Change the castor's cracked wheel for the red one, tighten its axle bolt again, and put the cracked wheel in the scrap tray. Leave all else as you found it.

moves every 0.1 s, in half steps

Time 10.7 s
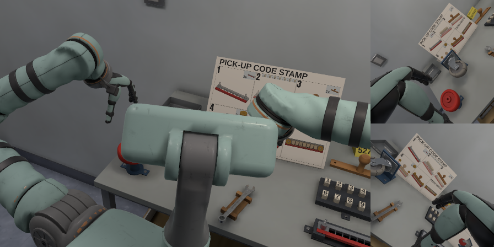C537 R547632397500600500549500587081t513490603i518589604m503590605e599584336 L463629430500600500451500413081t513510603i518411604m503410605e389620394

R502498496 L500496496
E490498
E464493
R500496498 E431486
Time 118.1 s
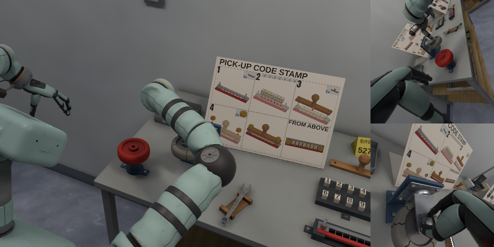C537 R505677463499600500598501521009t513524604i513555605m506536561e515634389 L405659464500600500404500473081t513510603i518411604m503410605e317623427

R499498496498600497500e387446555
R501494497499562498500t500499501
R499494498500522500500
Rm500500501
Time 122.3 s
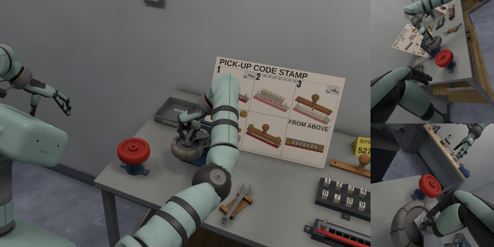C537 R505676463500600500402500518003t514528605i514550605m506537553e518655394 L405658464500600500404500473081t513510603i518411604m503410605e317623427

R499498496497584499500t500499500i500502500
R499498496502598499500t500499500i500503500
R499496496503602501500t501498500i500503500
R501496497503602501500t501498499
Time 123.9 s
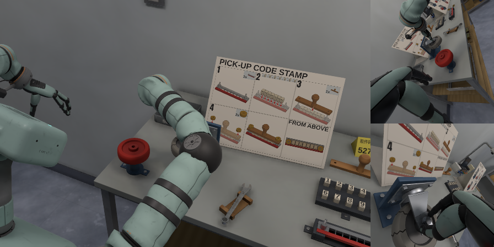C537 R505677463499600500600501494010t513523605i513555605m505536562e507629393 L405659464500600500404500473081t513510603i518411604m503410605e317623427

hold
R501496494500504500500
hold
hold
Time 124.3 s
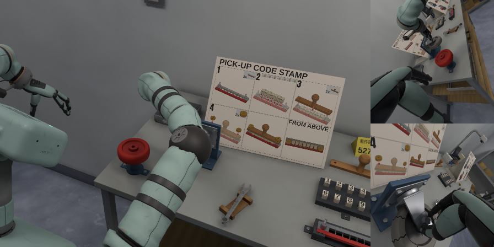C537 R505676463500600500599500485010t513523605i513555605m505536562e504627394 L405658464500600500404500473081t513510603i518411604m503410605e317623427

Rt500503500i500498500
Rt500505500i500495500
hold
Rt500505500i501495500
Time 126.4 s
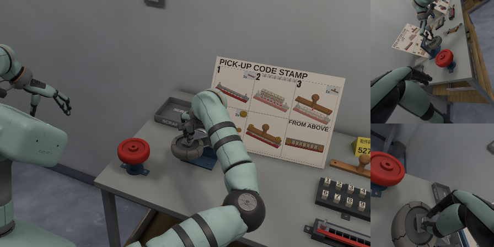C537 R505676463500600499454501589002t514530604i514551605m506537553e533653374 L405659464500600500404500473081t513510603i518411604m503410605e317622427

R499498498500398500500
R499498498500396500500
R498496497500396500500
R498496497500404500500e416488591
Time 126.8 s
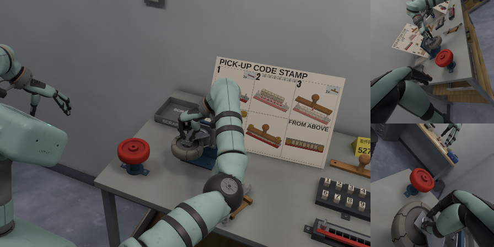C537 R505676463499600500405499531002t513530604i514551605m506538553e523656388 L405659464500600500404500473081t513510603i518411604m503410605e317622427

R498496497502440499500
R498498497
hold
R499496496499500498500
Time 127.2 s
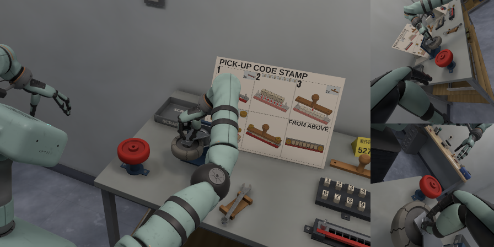C537 R505676463500600500401499514002t514529604i514550605m506538553e516655395 L405658464500600500404500473081t513510603i518411604m503410605e317623427

hold
hold
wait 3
R498498494
hold
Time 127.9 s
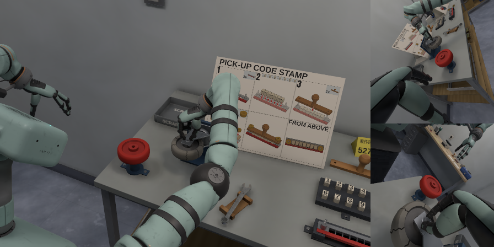C537 R505676463500600500401500514002t514529604i514550605m506538553e516654395 L405659464500600500404500473081t513510603i518411604m503410605e317623427

hold
R499496496500502500500t501507498i501493498
R499496496500512500500t500502499i500497499
R499498496500550500500t500499500i500501500
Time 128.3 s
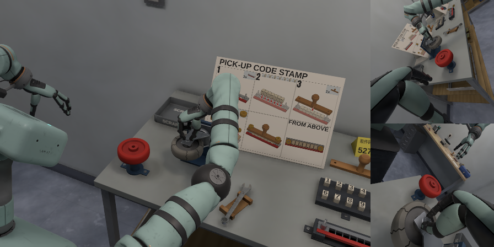C537 R505676463500600500402500518003t514529604i514551605m506538553e518655394 L405659464500600500404500473081t513510603i518411604m503410605e317623427

R499498496500588500500t500499500i500501500
R501496494500604500500t501499500i500502500
R499496496501606502500t501498500i500502500
R499498498503606501500t500498500i500502500
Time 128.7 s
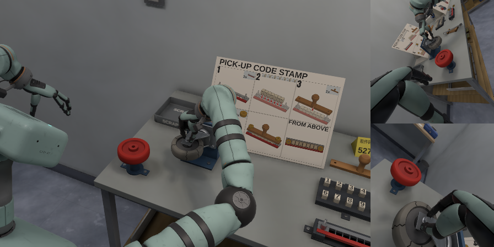C537 R505676462500600499438501579006t514527604i514554606m506538553e531657379 L405658464500600500404500473081t513510603i518411604m503410605e317623427

R499498498503608501500
R499496498501608502500t500499500m500500501
R499496498500606500500t500499500m500499504
R498496497502606499500t499498500i499501500m500500505
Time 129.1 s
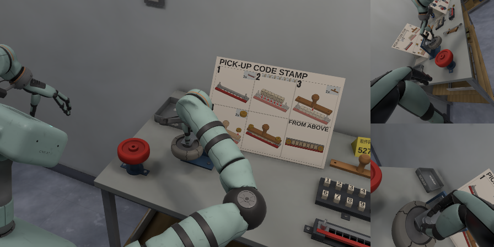C537 R505676463499600499515501599008t513525604i514555606m506537554e532649374 L405658464500600500404500473081t513510603i518411604m503410605e317622427

R499496498502608499500m500500505
R499496498502606499500m500500502
R499494498499606498500m500500502
R499494498499608498500m500500502
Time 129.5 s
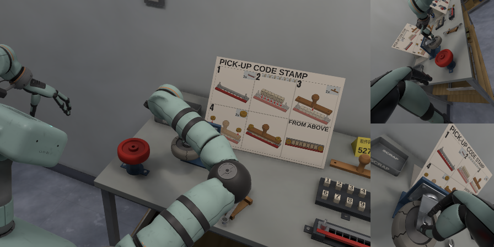C537 R505676463498600500582501557010t513524604i513556606m506537559e523638383 L405659464500600500404500473081t513510603i518411604m503410605e317622427

R499496498498608497500
R499496496498606497500m500500502
R499496496499598498500e390452555
R499492498499562498500m500500502
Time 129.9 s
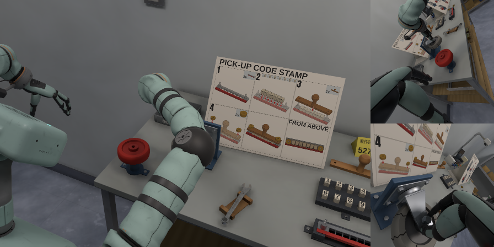C537 R505677462499600500598501481010t512523604i513556606m506537561e502626394 L405659464500600500404500473081t513510603i518411604m503410605e317623427

R499490498501522497500
hold
hold
R502496496
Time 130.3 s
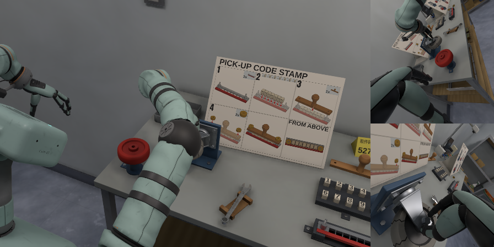C537 R505676463500600500596500471010t512523604i513556606m506537562e499625396 L405658464500600500404500473081t513510603i518411604m503410605e317623427

hold
hold
hold
hold
Rt500502500i500496500
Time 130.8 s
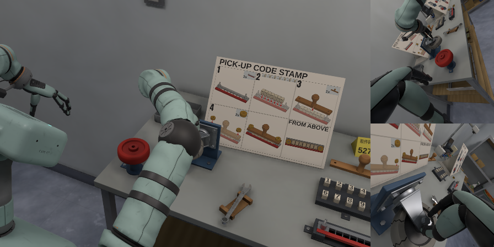C537 R505676463500600500596500472010t512523604i513555606m506537562e499625396 L405659464500600500404500473081t513510603i518411604m503410605e317623427

Rt500504500i500494500
Rt500504500i500494500
Rt500504500
Rt500504500
Rt500502499i501495498
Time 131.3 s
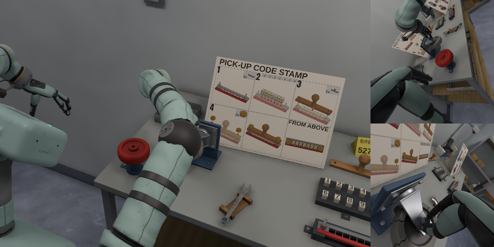C537 R505676463500600500596500472003t513528604i513550606m506537562e499625396 L405659464500600500404500473081t513510603i518411604m503410605e317623427

Rt501505498i502491497m500500498
Rt501509497i502487496m500500497
R501496497501492502500i502488496
R501498497501456502500m500500497
R499498498500414500500t501510497
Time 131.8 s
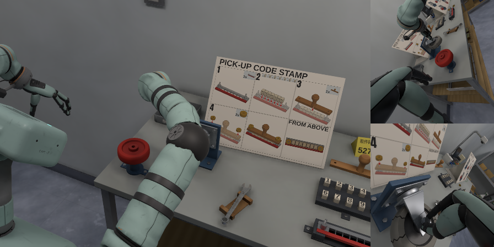C537 R505676463500600500600500495002t513528604i514549606m506537558e503625393 L405659464500600500404500473081t513510603i518411604m503410605e317623427

R499496498500396500500m500500497
R501496497501392502500t501509497
R499496498501392502500
R498498497501394502500m500500498
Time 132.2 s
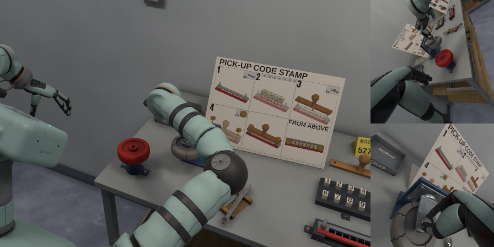C537 R505676463500600500572500570002t513528604i514549606m506537556e522633381 L405659464500600500404500473081t513510603i518411604m503410605e317623427

R498498497501394502500
R498496497501392502500
R499496496501392502500m500500498
R499498496499392503500
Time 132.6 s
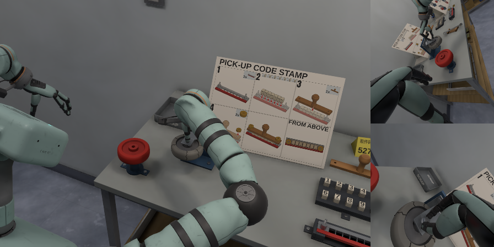C537 R505676463501600500498500600002t513529604i514550606m506537554e532645372 L405659464500600500404500473081t513510603i518411604m503410605e317623427

R498496497498392501500
R499496498499392503500
R498498497499392503500
R499498496501392502500
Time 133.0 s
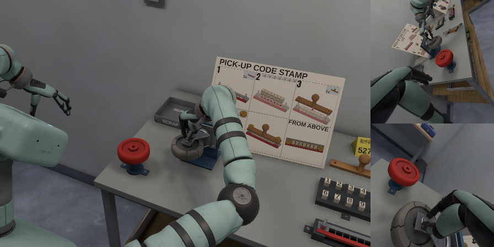C537 R505676463500600499425500567002t513529603i513550606m506537553e530653378 L405659464500600500404500473081t513510603i518411604m503410605e317623427

R499496496500392500500
R498496497500400500500e412498598
R498498497502438499500t500506498m500501499
Rt500504499
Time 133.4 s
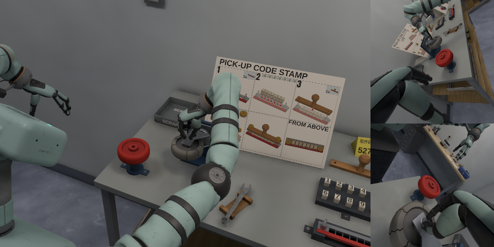C537 R505675463499600501401499514001t513530603i514549605m506538553e517654394 L405659464500600500404500473081t513510603i518411604m503410605e317623427

Rt499502500i501492498m500500501
hold
R501498497500500500500t500504499i501493498m500499503
hold
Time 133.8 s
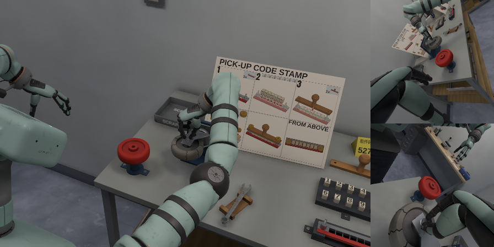C537 R505675463499600501401498513001t513529604i514547605m506537555e516654395 L405659464500600500404500473081t513510603i518411604m503410605e317623427

hold
hold
R499498496500500500500
hold
Rt500505499i501494498m500500501
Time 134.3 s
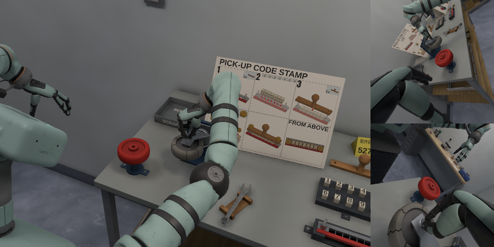C537 R505674463498600501401498512000t513531603i514543604m506537556e516653395 L405659464500600500404500473081t513510603i518411604m503410605e317623427

hold
Rt501504499i501495498m499500500
R502502496499504498500t500503499i500497499
R502506496498508497500t500498500i499503500m500500503
R504508495495536496500t500493501i499510501m500500505e525526480
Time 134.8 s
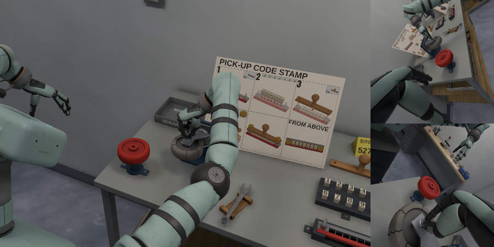C537 R505675463499600501402499518000t512532603i514544604m505537558e517654394 L405658464500600500404500473081t513510603i518411604m503410605e317623427

R504508495496576498500t500492501i499512501m500500504e557540449
R505506497499600498500t501490502i499513502
R504500495502606499500t501493502i499507501m500500502
R499496496503606501500t500498500i499502500
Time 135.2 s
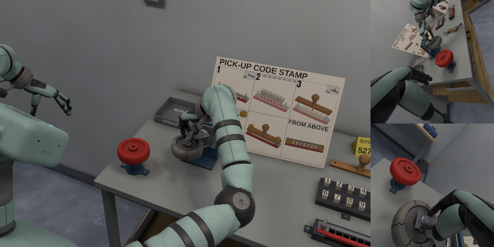C537 R506676463501600499439502579013t513522605i513557606m505537561e529659381 L405659464500600500404500473081t513510603i518411604m503410605e317623427

R495496496503606501500i500499500
R496496498503606501500
R499496498503604501500t500501500
R499498498503602501500
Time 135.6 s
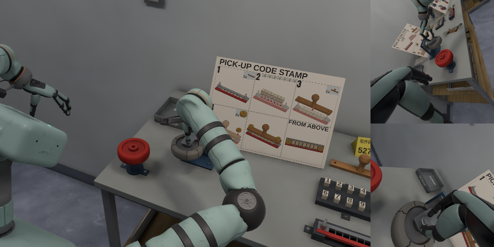C537 R506676463500600499514501599011t513523604i513556606m505537562e533652374 L405658464500600500404500473081t513510603i518411604m503410605e317622427

R499498498503602501500
R498496497500604500500
R498496497499604498500
R497496499499604498500
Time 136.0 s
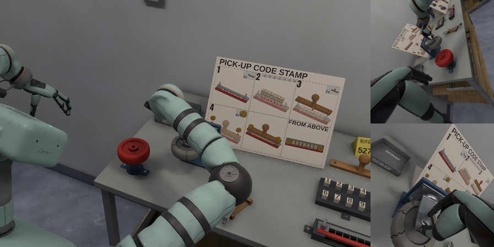C537 R505676463499600500580501560010t513523604i513556606m505537562e525641381 L405658464500600500404500473081t513510603i518411604m503410605e317622427

R497496499501604497500
R498496497501604497500
R498496497499604498500e395440555
R498494497499576498500
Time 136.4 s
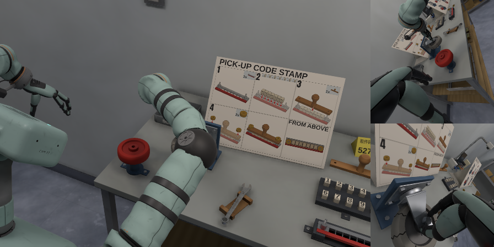C537 R505676463500600500599500488010t513523604i513556606m505537562e507628393 L405659464500600500404500473081t513510603i518411604m503410605e317623427

R499490498502534499500e456484520
R502496496500508500500e482496510
Re493502504
hold
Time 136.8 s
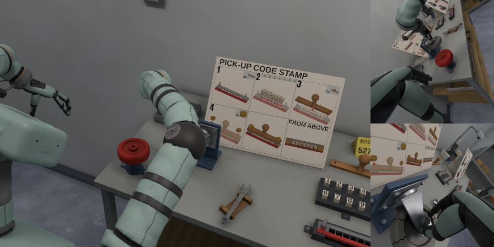C537 R505676463500600500598500480010t513523604i513556606m505537562e501625395 L405659464500600500404500473081t513510603i518411604m503410605e317623427

hold
R498496497
Rt500503500i500496500
Rt500504500i500494500
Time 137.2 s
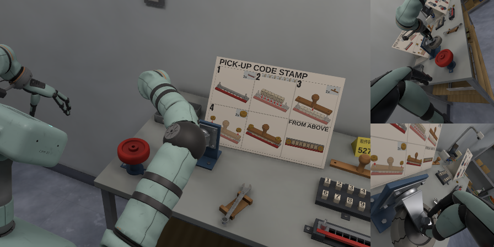C537 R505676463500600500598500480008t513525604i513554606m505537562e501625395 L405658464500600500404500473081t513510603i518411604m503410605e317623427

Rt500504500i500494500
Rt500504500i500496500
Rt500501500i500497499
Rt500504499i501493498m500500499
Rt501508497i502490496m500500497
Rt501509497i502489496
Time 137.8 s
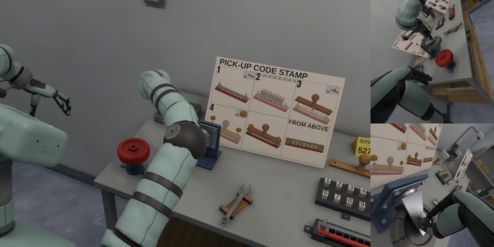C537 R505676463500600500598500480002t513528604i513549605m505537560e501625395 L405659464500600500404500473081t513510603i518411604m503410605e317623427

R501498497500490500500t501510497i502488496m500500497
R501498497500452500500m500500497
R501498497500414500500
R501498497501398502500m500500497
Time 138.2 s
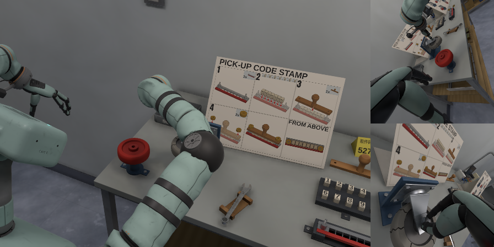C537 R505676463500600500597500524002t513529604i513550606m505537557e510627389 L405659464500600500404500473081t513510603i518411604m503410605e317623427

R501498497501394502500
R501498497501394502500
R499498498501396502500m500500498
R498498497501396502500
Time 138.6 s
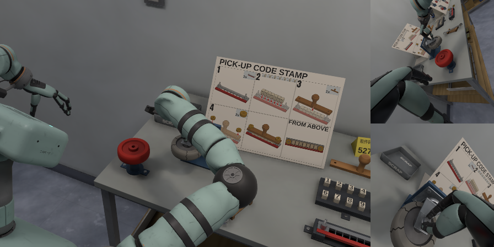C537 R505676463500600500550500587002t513529604i513550606m505537555e527638377 L405659464500600500404500473081t513510603i518411604m503410605e317623427

R499498496501394502500
R499498496501394502500m500501498
R501498497500396500500
R501498497498396501500
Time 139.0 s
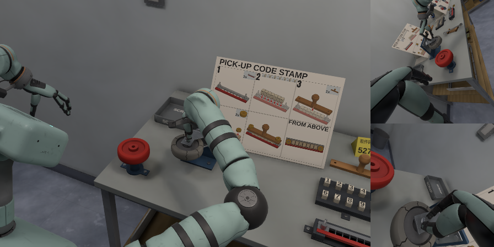C537 R505676463501600499473501596002t514529604i513550606m505538553e533649372 L405659464500600500404500473081t513510603i518411604m503410605e317623427

R498498497499396503500
R499498498499396503500
R501500497499394503500
R499498496500394500500
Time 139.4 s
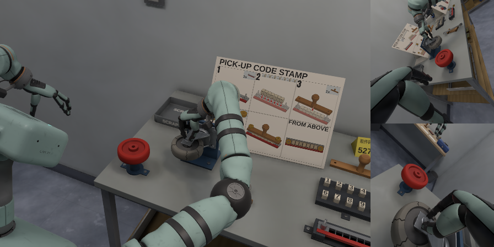C537 R505676463499600500412500547002t513529604i513550606m505538552e527655383 L405659464500600500404500473081t513510603i518411604m503410605e317623427

R498496497500406500500e416492591
R498494497500444500500
R499492496
R501484494e481496515
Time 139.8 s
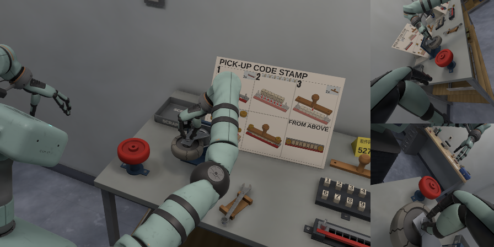C537 R505674463499600500401499514002t513529604i513549606m505538552e516653395 L405659464500600500404500473081t513510603i518411604m503410605e317623427

R499476496499504498500
R498468497499516498500
R498460497501526497500
R499456496502532499500
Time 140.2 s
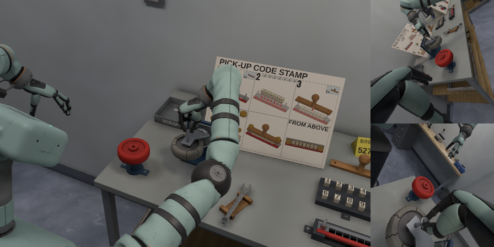C537 R505667463501600500404501527003t513529604i513549606m505538552e517651394 L405659464500600500404500473081t513510603i518411604m503410605e317623427

R499456496501532502500
R499464496501526502500
R499474496500518500500
R501486497
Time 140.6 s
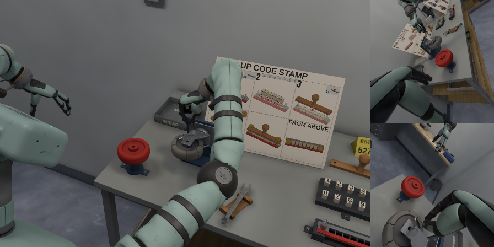C537 R505661463500600500410500543000t513533603i514542603m505538552e520648390 L405658464500600500404500473081t513510603i518411604m503410605e317623427

hold
hold
Rt499497501i499504501m500498510
Rt500501500i500501500m500498509
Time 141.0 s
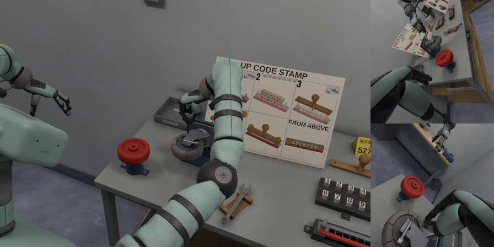C537 R505661463500600500410500543000t513532603i514544604m506536558e520648390 L405659464500600500404500473081t513510603i518411604m503410605e317623427

Rt500497502i499505502m500499508
R502498496499502503500t500492501i499509501m500500502
R507500496495510511500t500490501i499512501m500501501
R513502491490520521500e503518505
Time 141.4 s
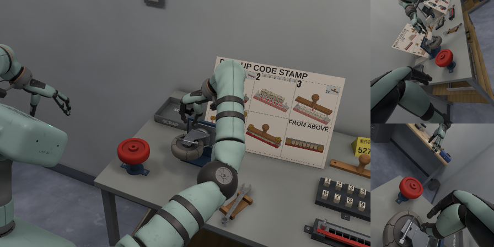C537 R506661463494600497412496548008t513525605i513554605m506537562e520648390 L405659464500600500404500473081t513510603i518411604m503410605e317623427

R521506488485530535500e507536500
R530510487479538543500t500498500e509546496
R533512485477544547500e518552490
R530514484477544547500e523556480
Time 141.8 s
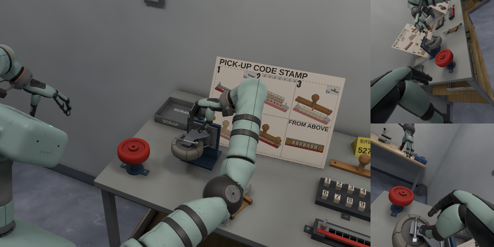C537 R512664460460591488435481574012t513522605i513557605m505537562e524658388 L405659464500600500404500473081t513510603i518411604m503410605e317623427

R532512483478544549500e524558472
R529514483478544549500
R525516483478544549500
R523518484478544549500e521568457
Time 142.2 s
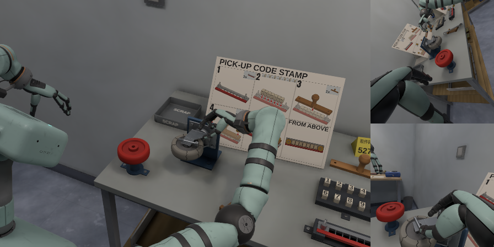C537 R517667457427568494472478594012t513522605i513557605m505537562e531671379 L405658464500600500404500473081t513510603i518411604m503410605e317623427

R520518487478542549500
R514522488478542549500
R508528490478544549500
R503534493478544549500
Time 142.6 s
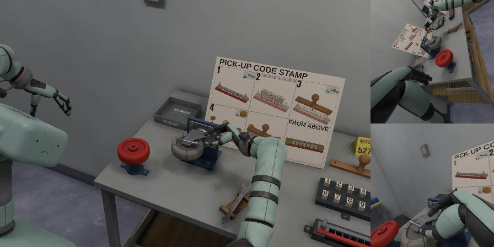C537 R520672456408537513511493599012t513522605i513557605m505537562e535685365 L405659464500600500404500473081t513510603i518411604m503410605e317623427

R497536495479542548500
R493532497482536541500
R492524498487526531500
R493514500491516518500
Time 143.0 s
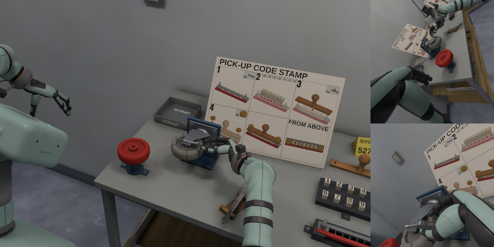C537 R519678456406514532534511593012t513522605i513557605m505537562e536695353 L405658464500600500404500473081t513510603i518411604m503410605e317622427

R494504499496508508500
R497498499
R499498498
hold
hold
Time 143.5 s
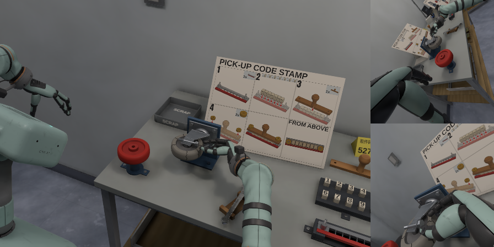C537 R518678457407512534536513592012t513522605i513557605m505537562e536695351 L405659464500600500404500473081t513510603i518411604m503410605e317622427

hold
R497496499
hold
R497498499
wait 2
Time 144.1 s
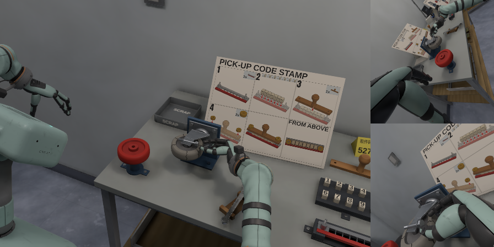C537 R518678457407512534536513593012t513522605i513557605m505537562e536695352 L405658464500600500404500473081t513510603i518411604m503410605e317622427

R490498500
R481498503501498497500
R478498507
R482498505
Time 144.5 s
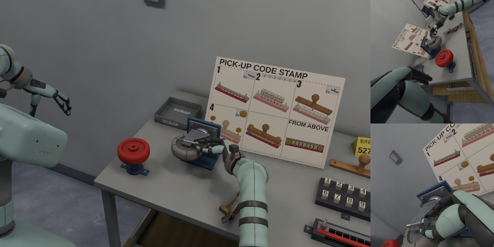C537 R515679458407513533535513593012t513522605i513557605m505537562e535695353 L405658464500600500404500473081t513510603i518411604m503410605e317622427

R489498502499500498500
R494498499
hold
hold
Rt500503500i500498500
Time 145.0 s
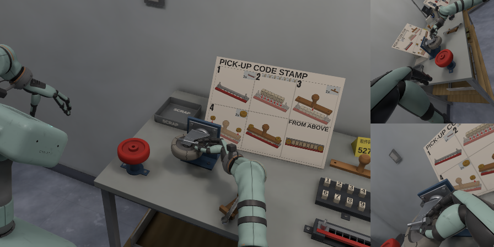C537 R514679458407514533535513593012t513522605i513557605m505537562e535695353 L405658464500600500404500473081t513510603i518411604m503410605e317622427

R499496498t500506500i500495500
hold
Rt500505500i500495500
Rt500501500i500498500
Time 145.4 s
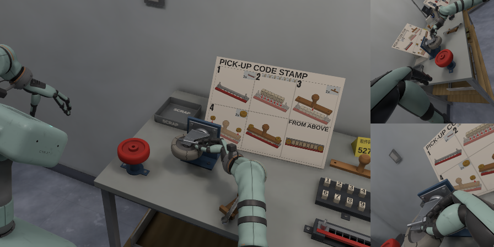C537 R514679458407514533535513593004t513528605i513552606m505537562e535695353 L405658464500600500404500473081t513510603i518411604m503410605e317622427

Rt500504499i500495499
Rt500508497i501492497m500500497
Rt501510496i502490496
hold
